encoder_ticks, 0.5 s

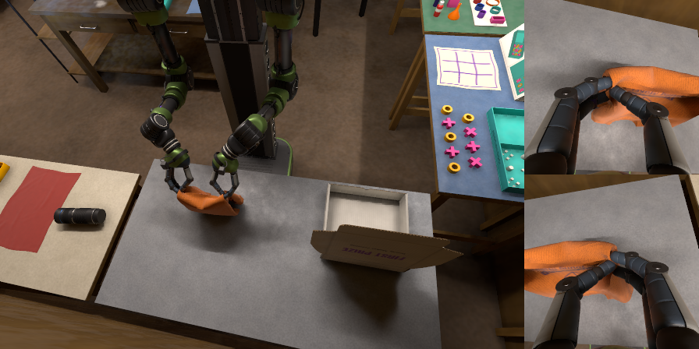R joints -7 -7 120 40 -70 84, 548 -100 1007, 67 5 -74, -1 -100 -7, 0, tips 0 -4 141, 12 7 144, -12 7 145. L joints -13 -6 119 36 -66 88, 549 64 1007, 67 -5 -74, 0 -100 7, 0, tips 0 5 141, 12 -7 144, -12 -8 144. Torso joints 703. Base. Camera 941 346 1943, -45 -15 -88, -15 98 -9
1967,1966,3418,2507,1250,3006,0,0,-4,141,12,7,144,-12,7,145,1896,1976,3407,2461,1292,3054,0,0,5,141,12,-7,144,-12,-8,144,703,0,0,2048

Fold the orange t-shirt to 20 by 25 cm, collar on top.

1981,2070,3268,2520,1255,2983,0,0,14,130,12,-9,136,-12,-10,136,1925,2079,3255,2496,1291,3013,0,0,-12,131,12,8,136,-12,8,137,703,0,0,2048
